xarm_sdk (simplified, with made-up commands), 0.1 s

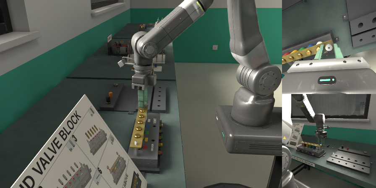R 486 65 921, 0 0 -100, -26 -97 0, 32. Base. Camera 413 902 1316, 9 -91 -40, -100 -9 -1
arm.set_servo_cartesian([486.4, 64.9, 920.6, -180.0, -0.2, -15.0])
arm.set_gripper_position(249)
base.move(0.0, 0.0, 0.0)

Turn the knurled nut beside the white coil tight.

arm.set_servo_cartesian([486.3, 65.0, 921.0, -180.0, -0.1, 1.0])
arm.set_gripper_position(2)
